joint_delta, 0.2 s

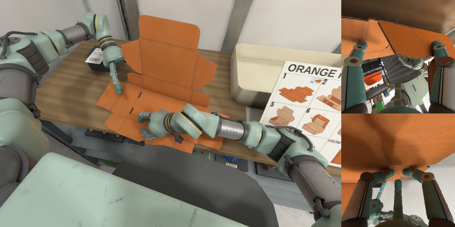R joints 56 7 -84 117 -161 74 126, 340 209 863, 14 72 -68, -80 49 36, 23, tips 0 -18 145, 17 10 147, -17 10 147. L joints 80 53 -88 65 -96 132 -74, 448 320 933, -47 -60 -65, 77 -64 4, 142, tips 0 84 146, 69 -41 148, -71 -41 147. Torso joints 340. Base. Head 19 55. Camera 92 23 1363, 54 18 -82, 32 -95 0

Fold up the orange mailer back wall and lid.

R491499494484506494496525t500479506i516504504m500500500 L500526510573476445486500t500491503i501500499m500500501 B500500500
